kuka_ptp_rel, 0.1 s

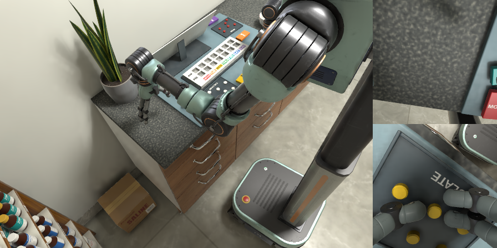R joints -13 22 103 24 -91 -116, 344 -333 19, -3 4 -100, -51 86 5, 16, tips 0 -17 130, 12 16 131, -12 16 131. L joints 21 1 87 1 -108 90, 522 242 124, 0 0 -100, 0 -100 0, 126, tips 0 75 145, 12 -74 147, -12 -74 147. Torso joints 932. Base. Camera -41 615 918, 43 -38 -82, -79 -60 -13

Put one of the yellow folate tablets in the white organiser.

R: GRIP(9.2)
R: SET_thumb({thumb_x 0.0, thumb_y 6.9, thumb_z -1.8})
R: SET_index({index_x 0.0, index_y -5.9, index_z -1.1})
R: SET_middle({middle_x 0.0, middle_y -5.8, middle_z -1.1})
